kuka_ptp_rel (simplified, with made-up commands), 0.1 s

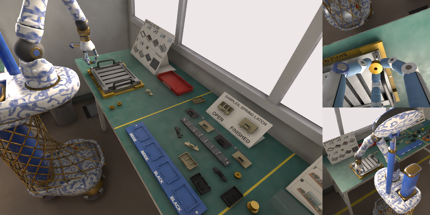R joints -28 26 13 125 -12 30 7, 347 231 80, 0 0 -100, 73 68 0, 20, tips 0 -19 146, 15 9 146, -16 9 146. Torso joints 592. Base. Camera 148 -963 677, 42 63 -66, 85 -52 6

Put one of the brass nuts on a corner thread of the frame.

PTP_REL {A1 -0.37, A2 0.34, A3 -0.23, A4 -0.02, A5 -0.29, A6 -0.34, A7 0.34}
GRIP(5.2)
